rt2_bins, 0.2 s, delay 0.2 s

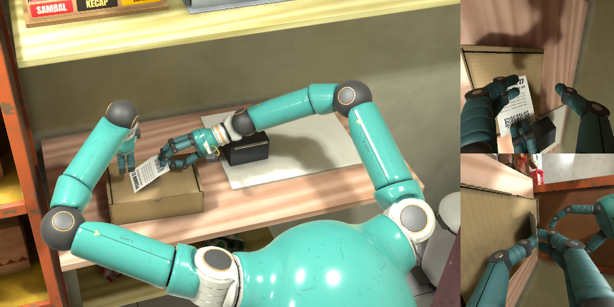R 540 212 1006, 3 93 -36, 2 36 93, 0, tips 0 -6 145, 12 6 147, -12 7 146. L 575 314 1033, 46 -5 -89, 88 -10 46, 58, tips 0 38 146, 12 -37 147, -12 -37 147. Base. Camera -741 518 2194, 70 -27 -66, -34 -94 2

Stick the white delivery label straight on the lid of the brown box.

0 128 126 121 101 130 126 255 128 128 128 128 128 128 128 128 128 129 120 118 128 128 128 138 128 128 128 128 128 128 128 128 128 128 128 128
